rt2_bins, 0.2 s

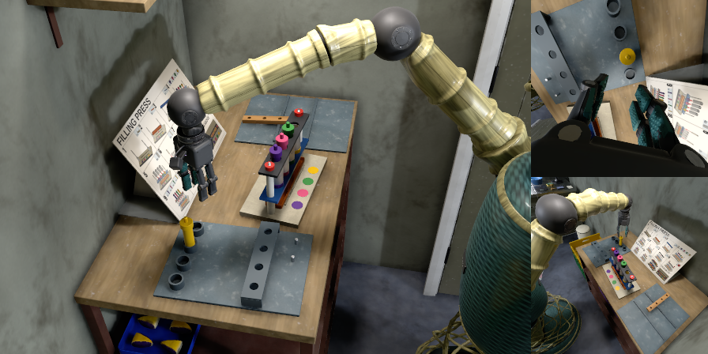R 855 25 192, -1 0 -100, 87 -49 -1, 48. Camera 405 997 1140, 21 -72 -66, -97 -25 -3

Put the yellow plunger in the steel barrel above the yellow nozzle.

0 142 150 114 129 128 126 146
